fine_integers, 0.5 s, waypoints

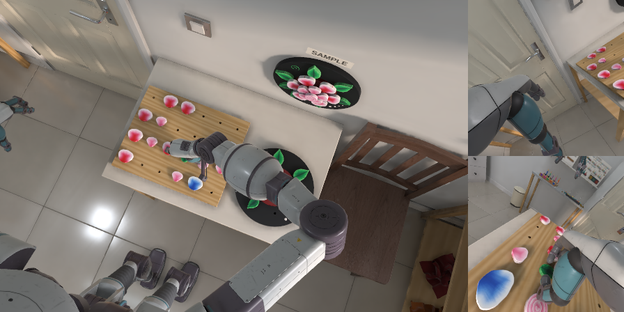R 522 15 26, 0 1 -100, -2 100 1, 18, tips 24 31 133, 25 85 136, 9 54 93. L 379 521 235, 1 0 -100, -100 0 -1, 119, tips 22 14 152, 30 -130 154, 6 -130 154. Base. Camera 288 -267 1412, 21 8 -97, 36 -93 0
52247,1515,2568,312,-31389,-88,1818,2424,3122,13330,2520,8537,13561,863,5424,9280,37942,52111,23521,-22156,22169,-40,11900,2155,1363,15191,2991,-12961,15359,581,-13012,15448,0,0,0

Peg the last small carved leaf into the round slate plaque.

52287,1590,2363,245,-31440,-148,1444,2424,3522,13330,2620,8137,13561,865,5375,9208,37916,52117,23529,-22223,22211,-7,11900,2155,1363,15191,2991,-12961,15359,581,-13011,15448,-3,-4,1
